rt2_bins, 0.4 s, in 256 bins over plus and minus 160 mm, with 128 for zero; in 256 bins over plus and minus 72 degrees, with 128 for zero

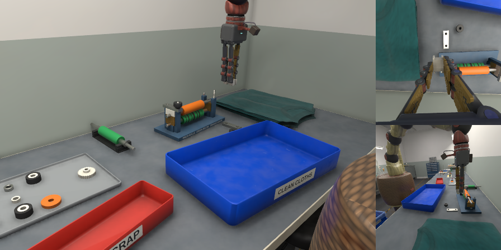R 757 -306 179, 1 0 -100, -17 98 0, 24. Base. Camera 28 470 434, 72 -58 -39, -62 -79 2

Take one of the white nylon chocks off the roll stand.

0 111 115 69 128 128 128 229 128 128 128
